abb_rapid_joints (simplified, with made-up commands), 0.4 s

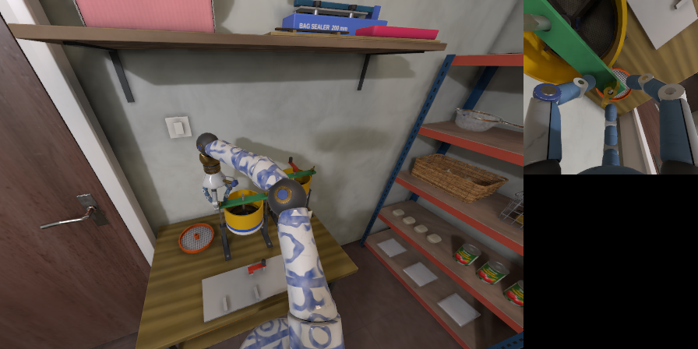R joints 17 51 69 57 -47 96 -74, 606 117 1142, 0 0 -100, -32 95 0, 47, tips 0 -31 147, 27 16 147, -27 16 147. Torso joints 576. Base. Camera 25 123 1622, 80 -27 -53, -32 -95 0
MoveAbsJ [16.9,51.3,68.9,57.4,-47.0,95.7,-73.5], v10, fine, tool0;
g_MoveTo 47.1;
Set_thumb [0.0,-31.4,146.8];
Set_index [27.3,16.0,146.7];
Set_middle [-27.4,15.8,146.6];
Set_torso [575.6];
Set_base [0.0,0.0,0.0];

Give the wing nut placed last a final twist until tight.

MoveAbsJ [17.0,51.4,68.9,57.5,-47.0,95.5,-73.5], v10, fine, tool0;
g_MoveTo 31.9;
Set_thumb [0.0,-23.0,146.8];
Set_index [20.3,11.8,146.7];
Set_middle [-20.9,11.9,146.6];
Set_base [0.1,-0.1,0.0];
